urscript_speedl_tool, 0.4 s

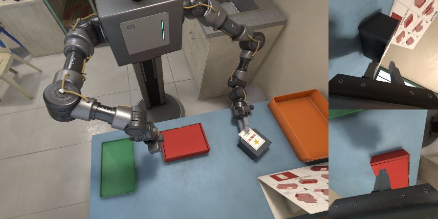R -70 796 247, 20 98 4, -19 0 98, 0. L 390 873 350, 5 21 -98, 17 -97 -20, 35. Base. Camera 1717, -5 87 49, 100 6 0

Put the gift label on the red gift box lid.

speedl(in_tool([0.000, 0.000, 0.000, 0.00, 0.00, 0.00]), a=5) # right
rq_move(255) # right
speedl(in_tool([0.000, -0.001, 0.001, 0.00, 0.00, 0.00]), a=5) # left
rq_move(255) # left
set_base([0.000, 0.000, 0.000])
